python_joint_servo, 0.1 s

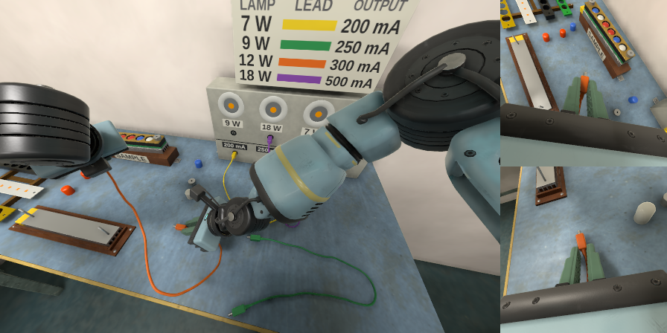R joints 141 -4 -133 110 -8 -19 -56, 407 162 27, 16 76 -64, 98 -22 -1, 12. L joints 155 54 -114 135 67 -103 -63, 475 320 216, 53 49 -69, 68 -73 0, 12. Torso joints 358. Base. Head 0 46. Camera 211 0 461, 70 0 -72, 0 -100 0
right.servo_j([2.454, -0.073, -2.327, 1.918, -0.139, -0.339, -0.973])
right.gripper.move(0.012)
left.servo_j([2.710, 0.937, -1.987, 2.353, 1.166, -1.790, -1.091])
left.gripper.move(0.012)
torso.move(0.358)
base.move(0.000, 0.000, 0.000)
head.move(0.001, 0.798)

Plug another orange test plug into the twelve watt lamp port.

right.servo_j([2.519, -0.108, -2.362, 2.039, 0.064, -0.567, -0.944])
right.gripper.move(0.000)
left.servo_j([2.642, 0.960, -2.044, 2.407, 1.060, -1.762, -1.036])
left.gripper.move(0.000)
torso.move(0.357)
